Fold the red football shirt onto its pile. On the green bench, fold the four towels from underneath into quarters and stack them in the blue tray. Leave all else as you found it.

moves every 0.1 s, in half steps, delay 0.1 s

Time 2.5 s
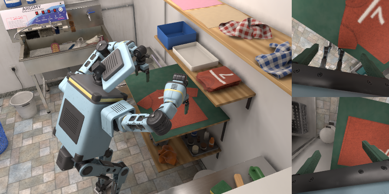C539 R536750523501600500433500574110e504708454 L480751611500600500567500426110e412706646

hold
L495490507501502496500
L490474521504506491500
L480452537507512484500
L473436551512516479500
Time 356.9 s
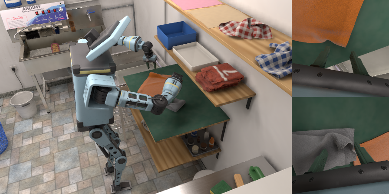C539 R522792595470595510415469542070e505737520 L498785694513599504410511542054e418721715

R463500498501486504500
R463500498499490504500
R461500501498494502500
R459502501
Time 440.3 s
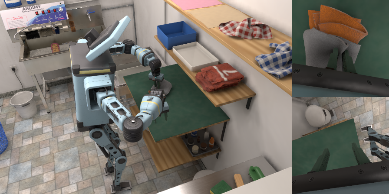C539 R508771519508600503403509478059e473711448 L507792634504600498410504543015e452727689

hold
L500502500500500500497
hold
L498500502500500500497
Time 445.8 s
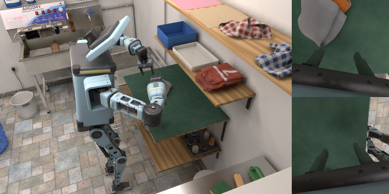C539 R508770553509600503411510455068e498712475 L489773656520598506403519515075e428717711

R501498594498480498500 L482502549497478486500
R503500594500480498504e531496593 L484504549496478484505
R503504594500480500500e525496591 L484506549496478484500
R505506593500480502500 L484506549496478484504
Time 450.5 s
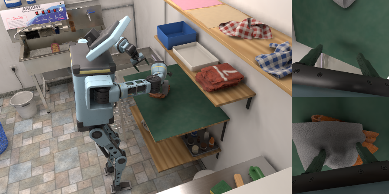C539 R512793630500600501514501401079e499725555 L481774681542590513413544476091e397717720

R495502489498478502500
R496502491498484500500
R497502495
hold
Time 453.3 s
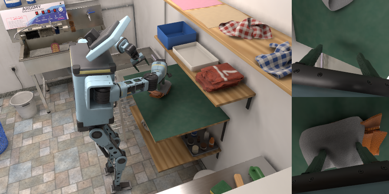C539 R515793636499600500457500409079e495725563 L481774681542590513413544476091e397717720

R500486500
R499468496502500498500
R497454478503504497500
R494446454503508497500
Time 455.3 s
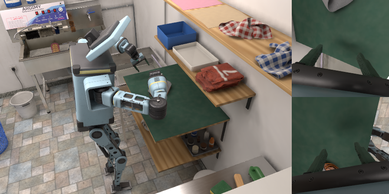C539 R508769562510599504415510449070e503713483 L481774681542590513413544476091e397717720

R503506403498520502497
R507504402500518502495
R507506404500518502500
R507508404500518502500
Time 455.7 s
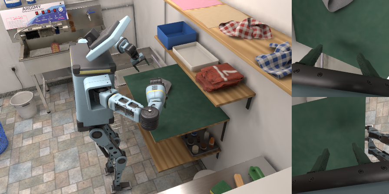C539 R508770541509600503408510462061e491712464 L481774681542590513413544476091e397717720

R506506419500514502500
R505504439500510502500
R504504464500506502500
hold
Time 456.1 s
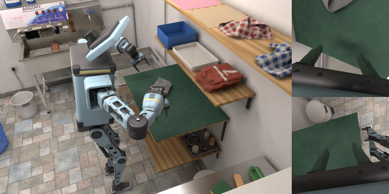C539 R510771524508600503404509472061e477712451 L481774681542590513413544476091e397717720

hold
hold
hold
L508498488498494500500
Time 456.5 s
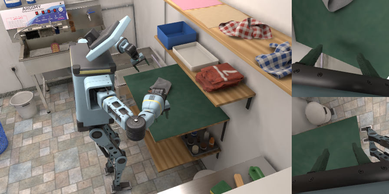C539 R510771522508600503404508473061e476712450 L481774681542590513413544476091e397717720

L519498475494490501503e540500495
L530496460492484502500
L538494448491480504500
L541494444489478505500
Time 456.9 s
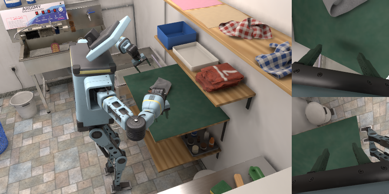C539 R510771522508600503404508473061e476712450 L484774676540591513415542469094e404718719

L541496444489478505505
L541496446488478503500
L541494446488478503500
L541498444488478503500
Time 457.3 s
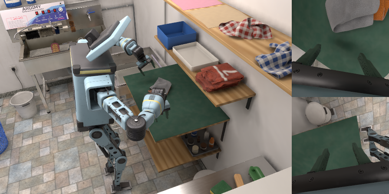C539 R510771522508600503404508473061e476712450 L493773664536593512421537452099e421720714

L543500443488478501500e563506463
L545502445485478499500
L545504447485478499503
L545508447485480499500
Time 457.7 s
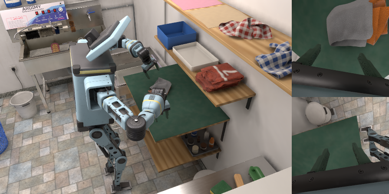C539 R510771522508600503404509473061e476712450 L503772652533594508430530436099e435722706

L545508447485480497500
L545506447483478496500
L545508447483478498500
L548512448485480497500
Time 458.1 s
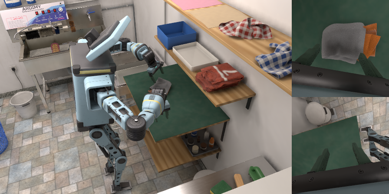C539 R510771522508600503404508473061e476712450 L513774640533594503442523422102e445726697

L551514452487482497503
L552518459491486498500e535508455
L554524465494490499500
L555526471496492499500
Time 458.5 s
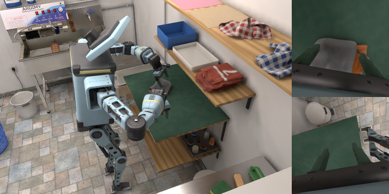C539 R510771522508600503404508473061e476712450 L523777630534594499453516413105e453729687

R500500500 L555528473498492498500
L545524480498494500500
L531518485498496500500
L517508492
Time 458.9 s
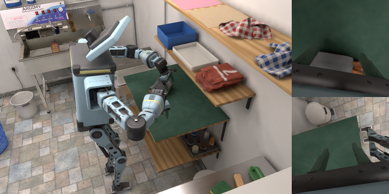C539 R510771522508600503404508473061e476712450 L535783624534594498458513410105e459732677

hold
hold
hold
hold
hold
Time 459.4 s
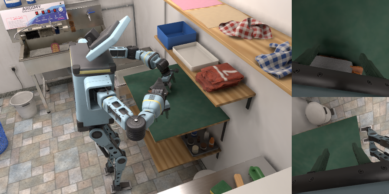C539 R510771522508600503404508473061e476712450 L537784623534594498459513410105e460732675

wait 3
L500504500501500504500
L500510502500500508497
L500518502501500512500
L501522504502500516497
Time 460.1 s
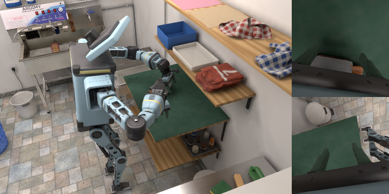C539 R510771522508600503404508473061e476712450 L537786623530595498459512410102e461732674

L501524504500500518500
L501524504500500518500
L498528502500500518500
L500530502500500518500
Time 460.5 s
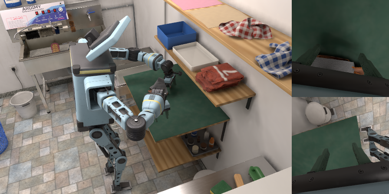C539 R510771522508600503404508473061e476712450 L537791624517599499457506410101e463733668

L500534500502500518500
L500536500502500518500
L500530500501500514500
L498520502500500510500
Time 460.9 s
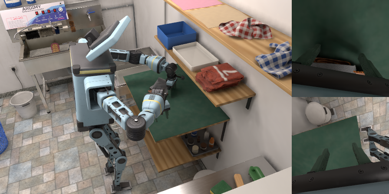C539 R510771522508600503404508473061e476712450 L537798624504600499457501410101e466734659

L489510507
L478504511
L472500514500496500500
L471500515500490500500
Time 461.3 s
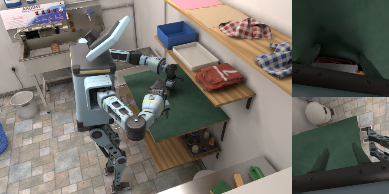C539 R510771522508600503404508473061e476712450 L534800626500600500457500410101e465735659

L472500512500486500500e486502538
L470500511500486502500
L470500511500484502497
L469502509500484500496
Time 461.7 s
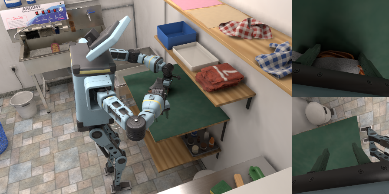C539 R510771522508600503404508473061e476712450 L527800629500600500466500406101e462736667

L469500509500484500500
L471500509500486500503
L483500506500490500500
hold
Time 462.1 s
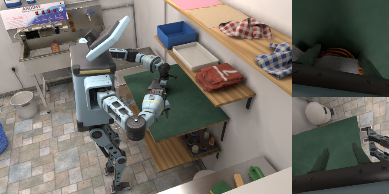C539 R510771522508600503404508473061e476712450 L521800631501600500477500403100e458738674

hold
hold
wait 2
L486500501498494500500
L474500504498488500500
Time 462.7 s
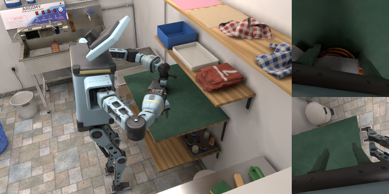C539 R510771522508600503404508473061e476712450 L521800631501600500478500402100e458738674

L480502504500490502500
hold
L500500500
hold
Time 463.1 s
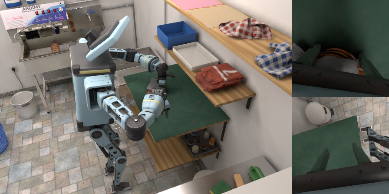C539 R510771522508600503404508473061e476712450 L518800631500600500484500401100e456739677

hold
L512494499
L522486497
L520466498
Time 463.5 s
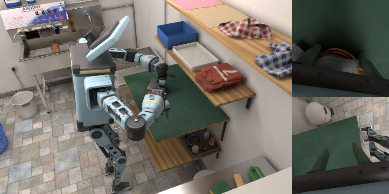C539 R510771522508600503404508473061e476712450 L519800631500600500484500401100e457739676

L510448500
L499440504500502498500
L490442508500506498500
L480448513500508500500e494472526
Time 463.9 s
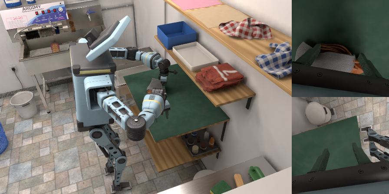C539 R510771522508600503404508473061e476712450 L521790631500600500483500401100e458734676

L474456514500508502500e491474531
L463466519500506502500
L454478525500506500500
L451482527500506500500
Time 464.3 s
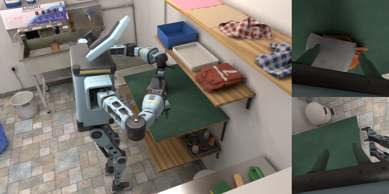C539 R510771522508600503404508473061e476712450 L515780634500600500478500403100e456730683

L447490528500506500500
L445494527500506500500
L445496527500506502500
L445500527500506502500
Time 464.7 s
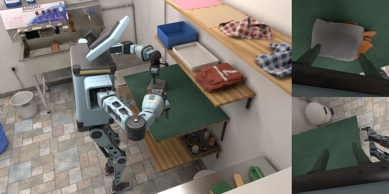C539 R510771522508600503404508473061e476712450 L504778640501600500473500404100e448730693

L443502527500506500500
L443506527500504500500
L446508526500504502500
L456506522500504502500
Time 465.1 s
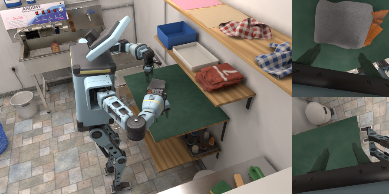C539 R510771522508600503404508473061e476712450 L492778646501600500469500405100e438730702

L469504515500504500500
L483502508
hold
hold
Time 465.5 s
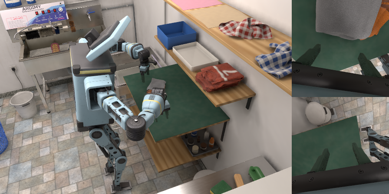C539 R510771522508600503404508473061e476712450 L485779650501600500467500406100e432730706

hold
L500514502500502500497
L499532504500504500492
L499550506500504502500
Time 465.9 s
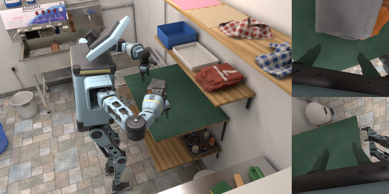C539 R510771522508600503404508473061e476712450 L485781650501600500466500406092e432731706

L499562506500504500500
L500568502500506500500e491520496
L502566502500504500500
L509548496
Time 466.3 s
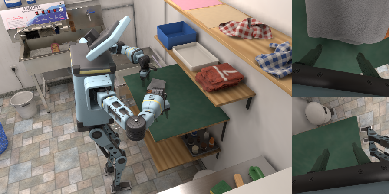C539 R510771522508600503404509473061e476712450 L485794651500600500462500407092e430736705

L515532493
L520514489
L520504489
L522500489500502500500
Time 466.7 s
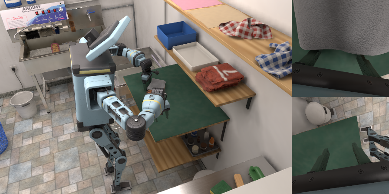C539 R510771522508600503404508473061e476712450 L488800649500600500462500407092e432739703

L523498491500504500500
L523500491500504500500
L523500491500504500500
L518500490
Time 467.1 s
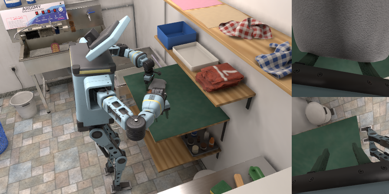C539 R510771522508600503404508473061e476712450 L493800647500600500460500408092e436739700

L513498493500502498500
L507498496
hold
hold
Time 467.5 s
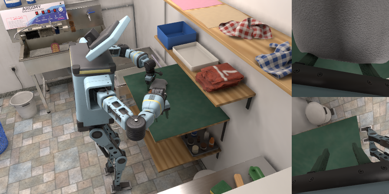C539 R510771522508600503404508473061e476712450 L495800646500600500459500409092e438739698

hold
L507500496
L513500495
L515500493
L511500495
L507500496
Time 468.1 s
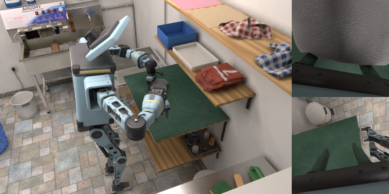C539 R510771522508600503404508473061e476712450 L497800645500600500459500409092e440739696

L500500500
L485498507
L471494515500500500504
L461486519
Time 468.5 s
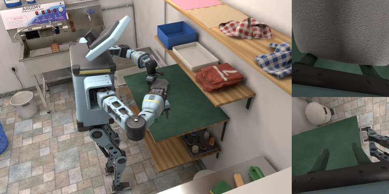C539 R510771522508600503404508473061e476712450 L497800645500600500459500409092e439739697

L461482519
L474488512
hold
hold
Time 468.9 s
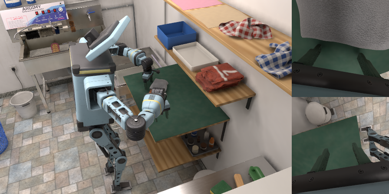C539 R510771522508600503404508473061e476712450 L489797649501600500459500409096e434738702

hold
hold
L500492500500508498500
L500484500499516496504
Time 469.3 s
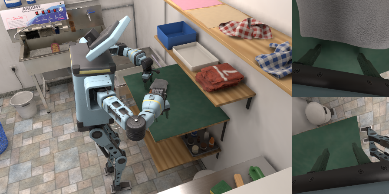C539 R510771522508600503404508473061e476712450 L489797649500600500459500409096e434738702

L500474500499524494500
L500468498498532490500
L500466498500536490500
L498468500500536490505e491476516
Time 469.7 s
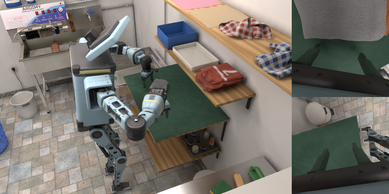C539 R510771522508600503404508473061e476712450 L489792649505600498443501418100e432735704

L500468500498534490500
L502472498498534490500
L505476495499534488500
L507484494501534485500
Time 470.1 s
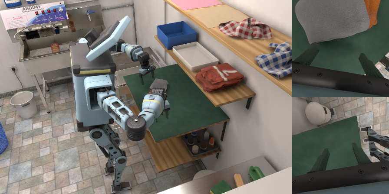C539 R510771522508600503404508473061e476712450 L490785648512599495424506435105e430731707

L511490495503534485500
L513494495505532485503
L513496493503532485500
L513496493502532483500
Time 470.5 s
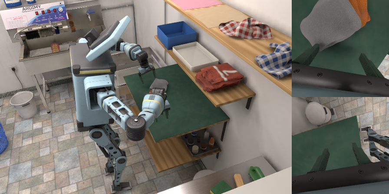C539 R510771522508600503404508473061e476712450 L492782647521597492411516457108e428730708

L513496493502532483500
L513496493503534485500
L515496493503534485500
L514496491502532483500
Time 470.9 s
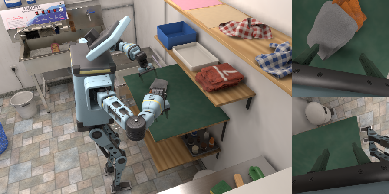C539 R510771522508600503404508473061e476712450 L494781646530595488406527480108e426730709

L514500491504532483500
L514504491506532482500
L518508490509530484500
L520510489509530484500
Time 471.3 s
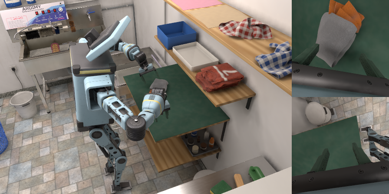C539 R510771522508600503404508473061e476712450 L498781644538591482408540504108e425730710

L520514489508530482500e502500498
L518518490508530482500
L516522490509526484500
L514530491506518488500
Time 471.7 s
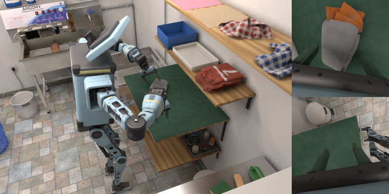C539 R510771522508600503404509473061e476712450 L502784641545587479418550528108e425731710

L509534494503510493500
L502534500
L500522502
L500508500
